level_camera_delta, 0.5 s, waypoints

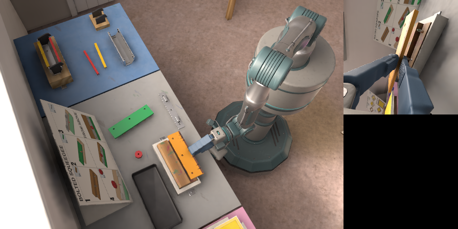R 85 1193 461, -88 9 -46, 8 100 4, 7. Base. Camera 2111, 1 88 47, 100 -1 0

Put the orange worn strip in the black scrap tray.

R460458449503490438493
